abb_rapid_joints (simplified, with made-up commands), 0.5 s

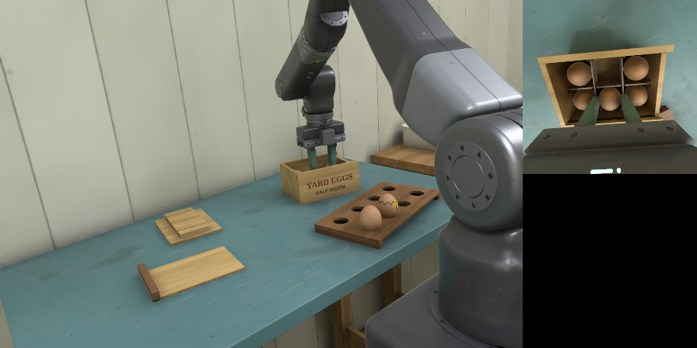R joints 18 58 64 0 59 -2, 628 -252 63, 0 0 -100, -28 -96 0, 40. Torso joints 515. Base. Camera -143 460 405, 79 -53 -30, -59 -80 -11
MoveAbsJ [18.0,57.5,63.9,0.2,58.6,-1.7], v10, fine, tool0;
g_MoveTo 40.1;
Set_torso [515.3];
Set_base [0.0,0.0,0.0];

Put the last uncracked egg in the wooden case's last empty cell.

MoveAbsJ [18.0,55.7,63.8,0.2,60.4,-1.7], v20, fine, tool0;
g_MoveTo 43.1;
Set_base [0.1,-0.1,0.0];
